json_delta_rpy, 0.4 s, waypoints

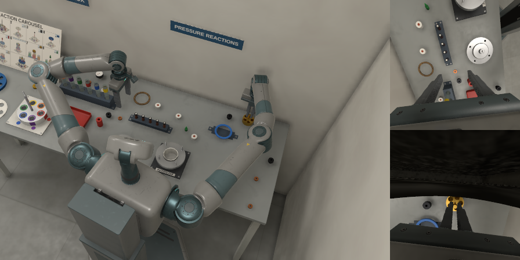R 800 -234 62, 0 0 -100, 7 -100 0, 12. L 468 328 201, 0 0 -100, -100 -6 0, 80. Base. Camera -421 -423 1623, 52 21 -83, 46 -89 6

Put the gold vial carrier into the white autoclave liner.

{"right": {"position": {"x": -11.6, "y": 6.6, "z": 28.5}, "rotation": {"roll": -0.1, "pitch": 0.1, "yaw": 0.0}, "grip": 0.00}, "left": {"position": {"x": 1.0, "y": -0.3, "z": -0.4}, "rotation": {"roll": 0.1, "pitch": 0.0, "yaw": 0.0}}, "base": {"forward": 0.0, "left": 0.1, "turn_left": 0.0}}
